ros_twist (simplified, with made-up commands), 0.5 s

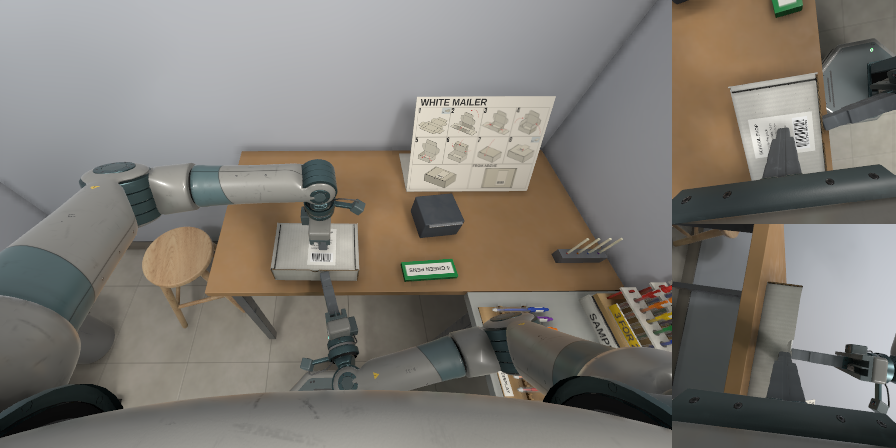R 426 23 839, 97 22 -8, 8 1 100, 0. L 512 29 862, 2 0 -100, -100 3 -2, 0. Base. Head -1 56. Camera 126 -1 1538, 56 -1 -83, -1 -100 0

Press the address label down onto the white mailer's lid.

right_twist: {linear: {x: 0.000, y: 0.000, z: 0.000}, angular: {x: 0.00, y: 0.00, z: 0.00}}
right_gripper: {position: 0.000}
left_twist: {linear: {x: -0.062, y: 0.002, z: 0.000}, angular: {x: 0.00, y: 0.00, z: 0.00}}
left_gripper: {position: 0.000}
cmd_vel: {linear: {x: 0.000, y: 0.000}, angular: {z: 0.000}}
head: {pan: 0.00, tilt: 0.00}
